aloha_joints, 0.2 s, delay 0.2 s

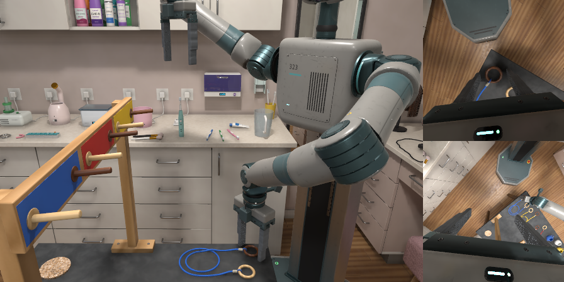R joints 142 50 -109 114 -51 97 -119, 449 -269 1347, 0 0 -100, 0 100 0, 128. L joints 82 16 -126 115 -117 61 -73, 421 52 793, 0 0 -100, 4 100 0, 76. Torso joints 796. Camera 1017 567 1447, -60 -72 -35, -77 64 0
[1.425, 0.281, -2.195, 2.011, -2.036, 1.057, -1.279, 0.60, 2.484, 0.867, -1.903, 1.990, -0.897, 1.700, -2.071, 1.00, 0.796]

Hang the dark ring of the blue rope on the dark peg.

[1.425, 0.283, -2.193, 2.014, -2.036, 1.061, -1.279, 0.33, 2.484, 0.866, -1.902, 1.989, -0.896, 1.701, -2.071, 1.00, 0.796]
